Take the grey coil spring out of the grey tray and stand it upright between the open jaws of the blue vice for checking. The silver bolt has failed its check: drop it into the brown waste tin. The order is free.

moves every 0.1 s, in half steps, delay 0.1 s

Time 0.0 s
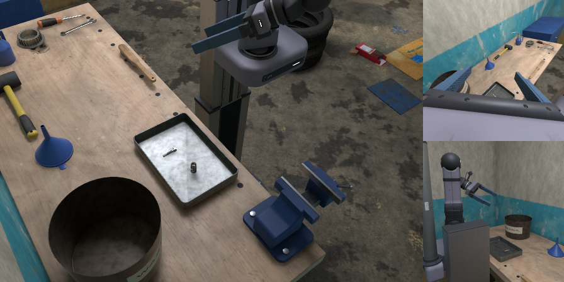C550 R497637452411546505521530593128e541585519

hold
R499506502499506497500
R498518504497516496500
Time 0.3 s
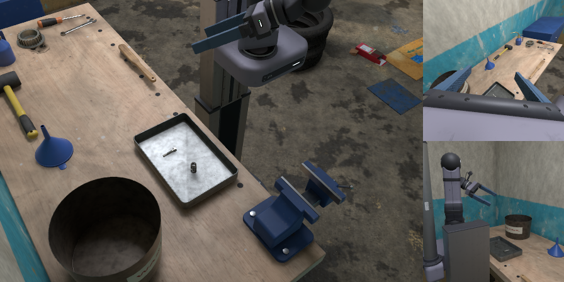C550 R497637452411546505521530593128e541585519

R498530504496528494500
R498538504497536492500
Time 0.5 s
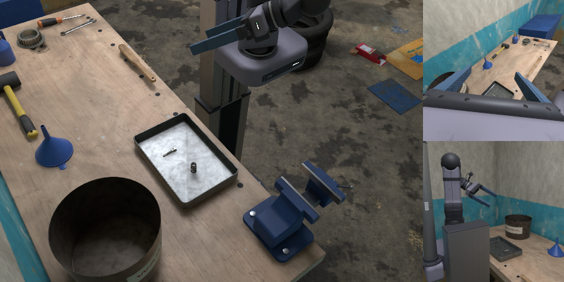C550 R496640452413548512529531591128e542584516

R499542506496542489500
R499544506495544488460
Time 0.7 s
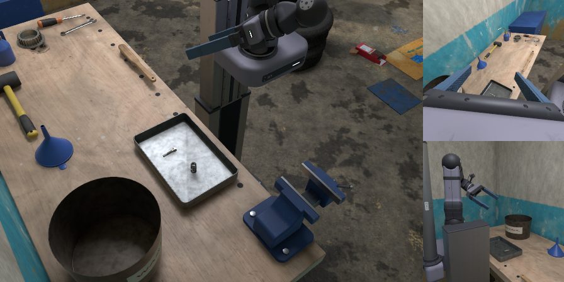C550 R496644453417551523543530585128e544584509

R501542507494544490460
R502542505494542490460
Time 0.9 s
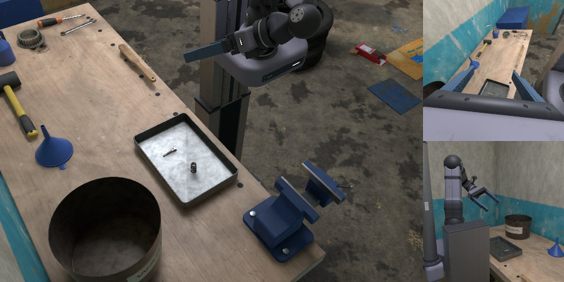C550 R496648454424555536558530576096e544585501

R504540506494542490464
R504540506494542490500
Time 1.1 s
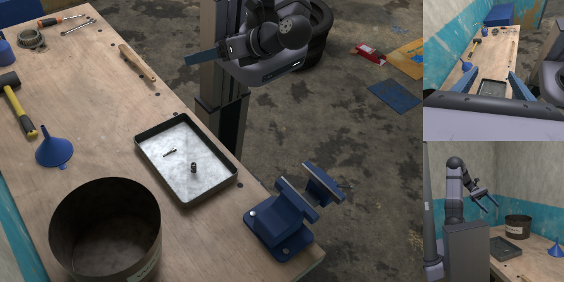C550 R497653454433558546570529565088e544586495

R505540503494542490500
R508540502493544492500
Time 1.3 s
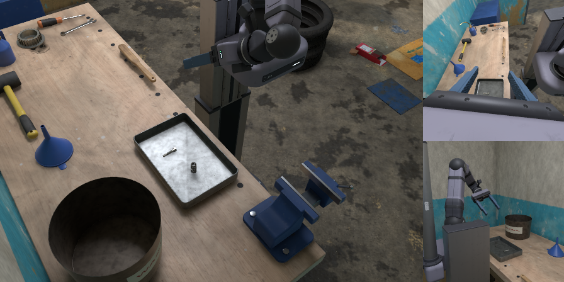C550 R497657455443562554580528552088e542588489

R508538502493544492500
R508538502493544492500
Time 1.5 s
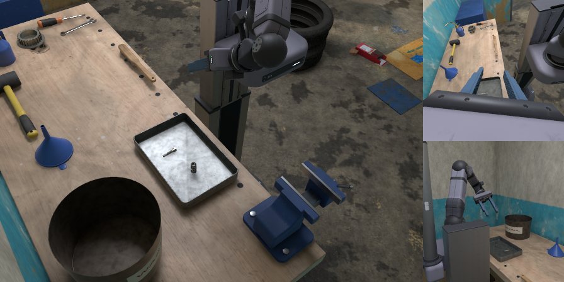C550 R498661455455565561589527537051e540590483

R507536499493544492500
R508536497493544492500
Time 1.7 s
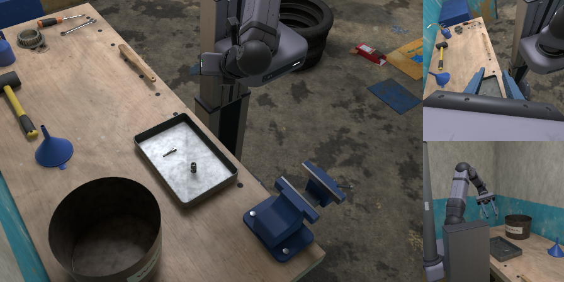C550 R499665455467567566594525522052e538592479

R509536496494544490500
R509536496493546492500
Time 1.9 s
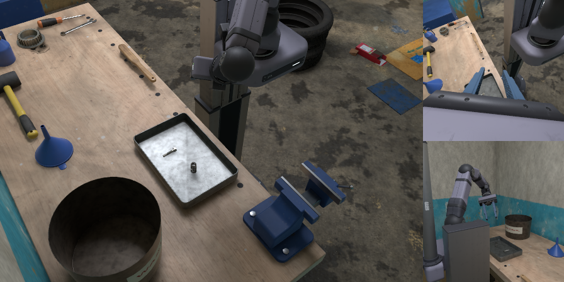C550 R500669455480570569597522505052e534594475

R510536494495546493500
R511534492495544493500
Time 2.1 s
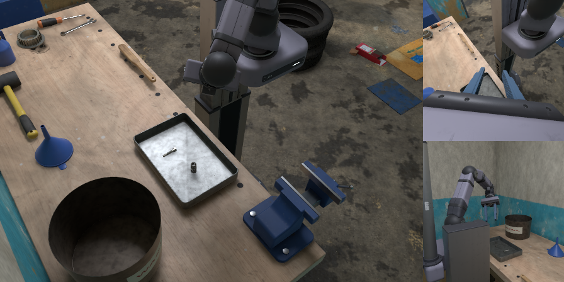C550 R501673454495572569597519488052e530596472

R509534491493544492500
R507532490492546494500
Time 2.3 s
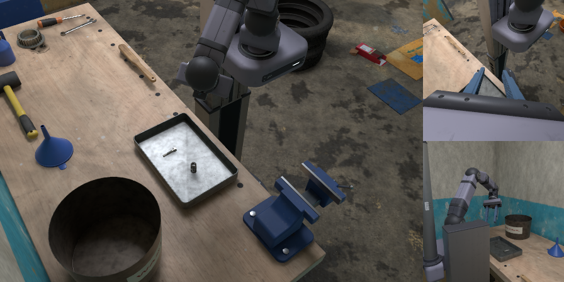C550 R502676453508573568595516472052e526599470

R508532488494546495500
R507532486495546493500
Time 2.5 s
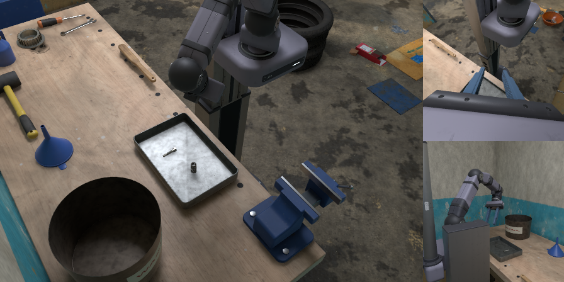C550 R503680452521575563588513455052e522600470

R506532483495546493500
R504532484494546495500
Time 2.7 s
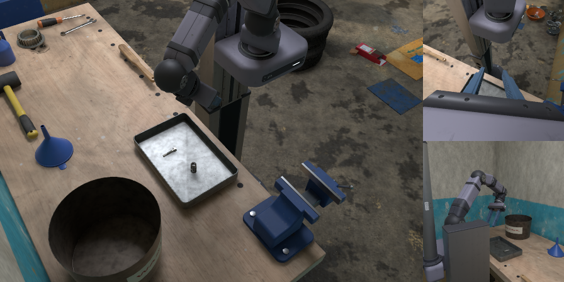C550 R504683450533575557580510440052e519602469

R504530484494546495500
R504530482495546493500
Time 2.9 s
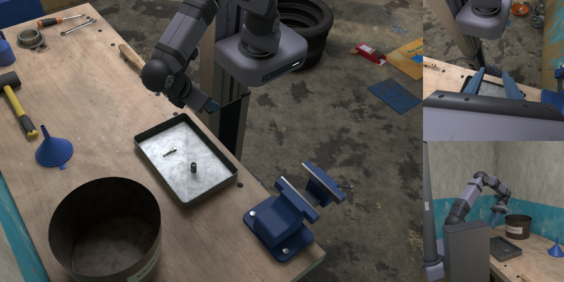C550 R504687448544575549569507428052e515604470

R503530481495546493500
R499530479494548495500
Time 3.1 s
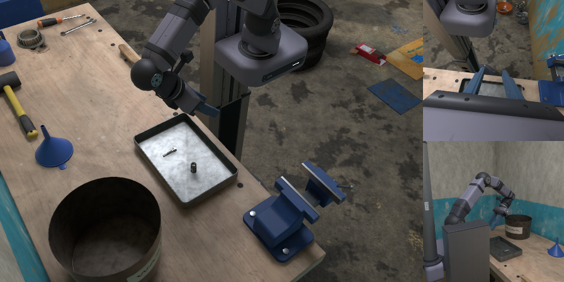C550 R505690446554575540555504417052e511605471

R499530479494548495500
R497528479496546496500
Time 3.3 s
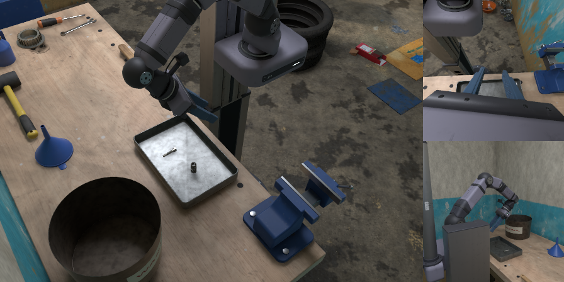C550 R505693444561574527539501408052e508605473

R495530479496546494500
R493528479496548494500
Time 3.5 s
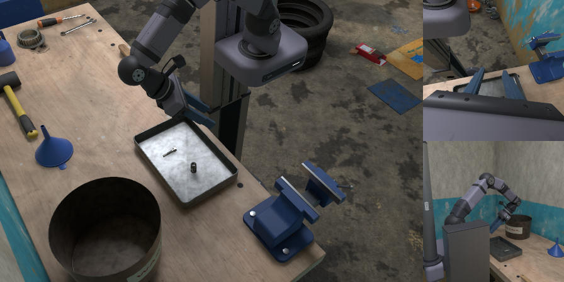C550 R504696442566573516523500403052e506606475

R491528478496548496500
R489528477496548496500
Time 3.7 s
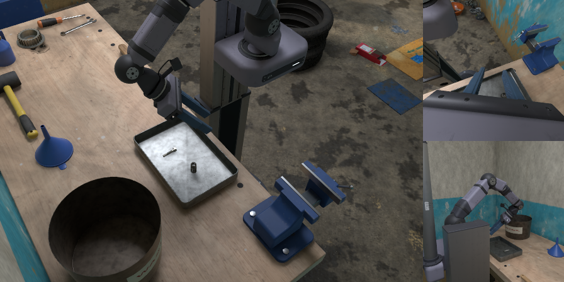C550 R504700439570572502505498400052e503606477

R488530479496548494500
R486530479496548494500
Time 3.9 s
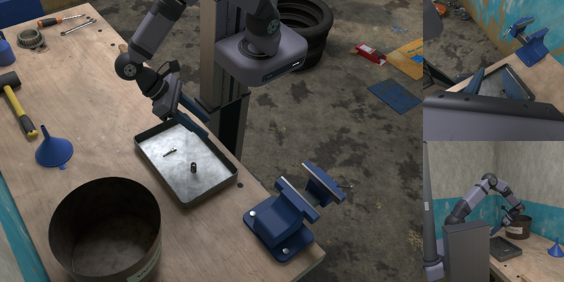C550 R502703437570570489488497401052e501606479

R483530480496548494500
R483530480496548496500
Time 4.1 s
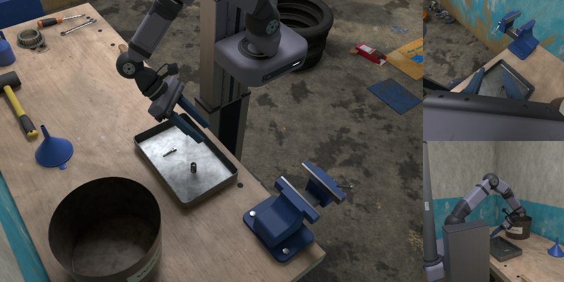C550 R500707434568567472466496406052e498606483

R482530482496548494500
R481528484496548494500
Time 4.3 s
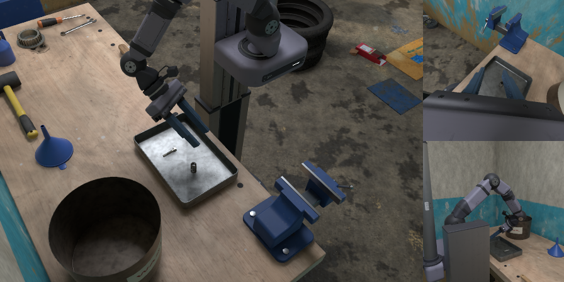C550 R499709433565566462453495412052e498606484

R479530483496548494500
R479530485496548494500
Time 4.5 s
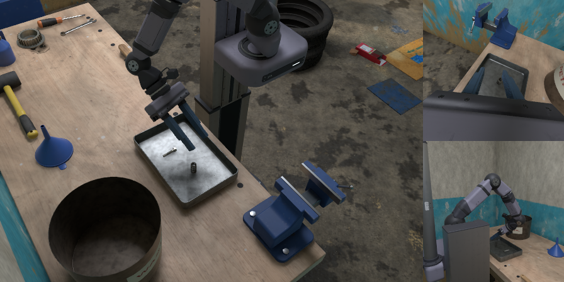C550 R497712431559564450438496422052e496607486

R476532486499548493500
R475532487499548493500
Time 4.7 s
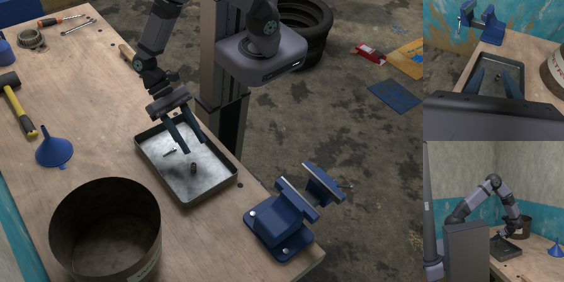C550 R495716429551562440425497434052e495607488

R479526489498542495500
R485520495497532496500
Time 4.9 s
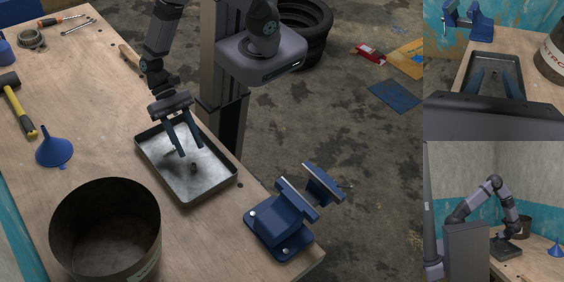C550 R492719428541560432415499448052e493608489

R490514497499520497500
hold
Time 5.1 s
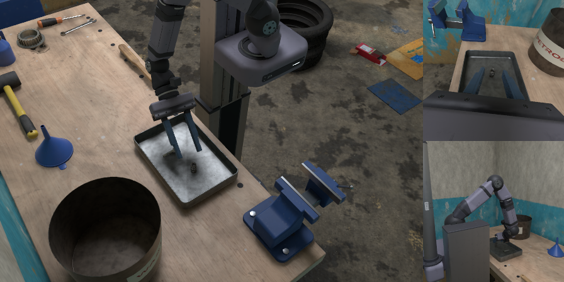C550 R491721427535559427410500457052e492609490

hold
hold
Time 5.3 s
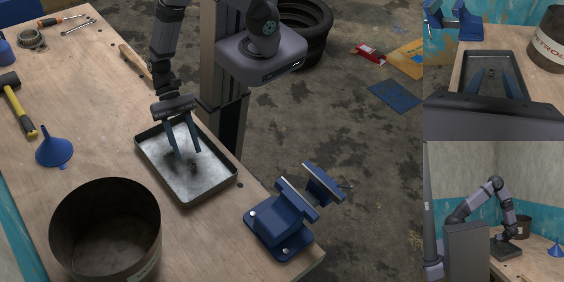C550 R490721427534559427409500459052e492609490

hold
R508512488
R515528479500500500488
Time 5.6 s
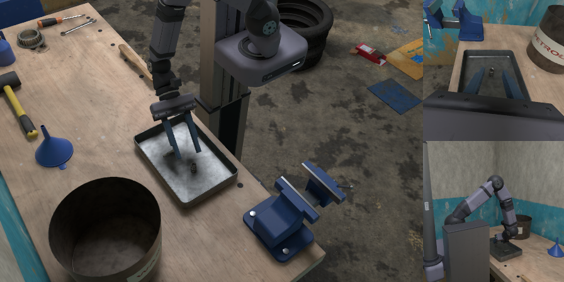C550 R490721427534559427409500459052e492609490

R518534473
R516532477
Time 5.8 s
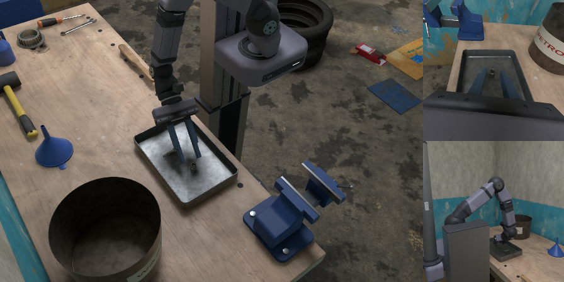C550 R492725424534559427409500458040e491611487

R513526482
R509518487
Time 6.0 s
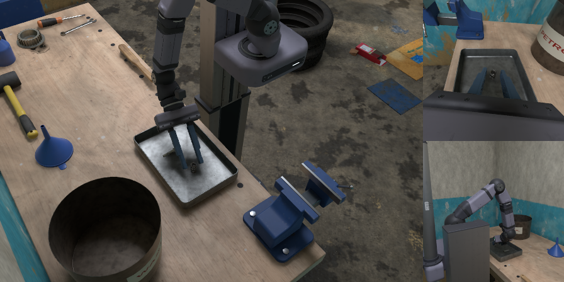C550 R494728422534559427409500458040e490613484

R504510493
hold
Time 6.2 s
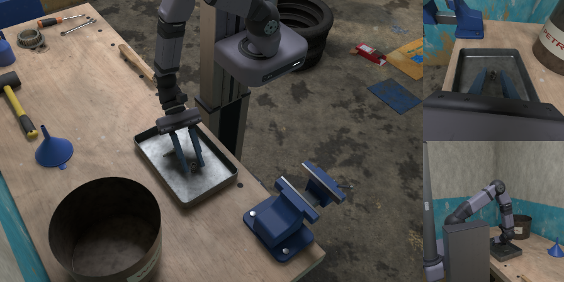C550 R495730420534559427409500458040e490615483

hold
hold
R500500500500500500460
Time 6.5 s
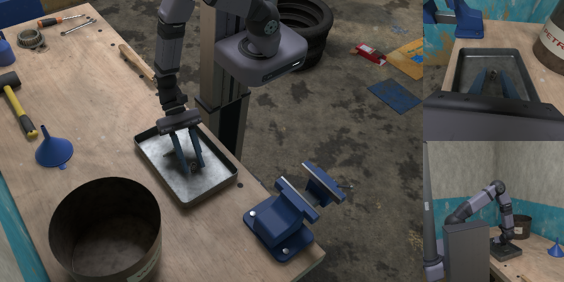C550 R495730420534559427409500459040e490616482

hold
hold
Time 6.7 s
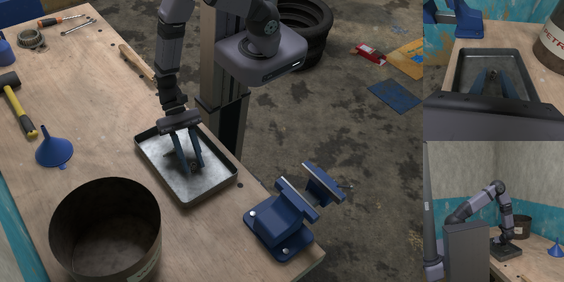C550 R495730420534559427409500459023e490616482

hold
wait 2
R500496500
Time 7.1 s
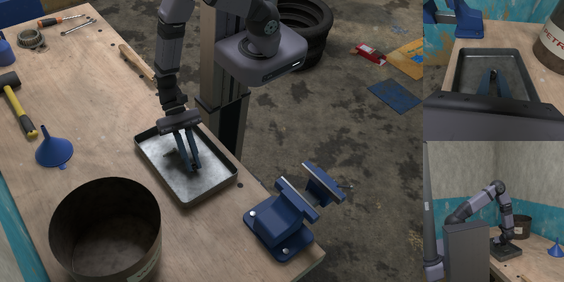C550 R495730420534559427409500459017e490616482

R500484500e500486500
R502468501e498470499
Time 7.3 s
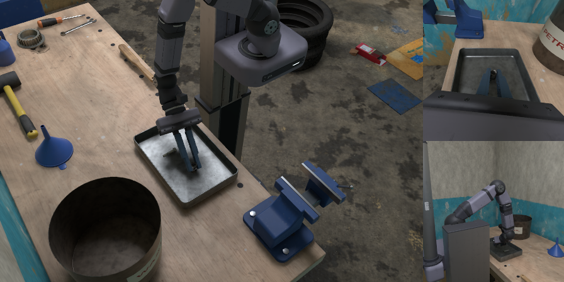C550 R495730420534559427409500459017e490615482

R500454500e500456500
R500448500e504450502
